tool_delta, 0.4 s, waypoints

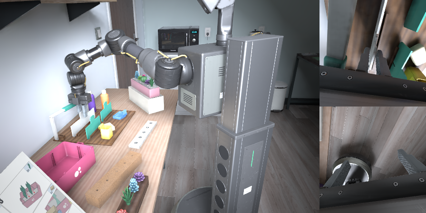R 435 569 1584, 0 100 0, 90 0 44, 110. L -436 522 1118, 0 100 0, 97 0 -23, 16. Camera 604, -2 40 92, 100 4 0

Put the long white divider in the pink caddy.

R500500499500500500500 L500499499500500499493
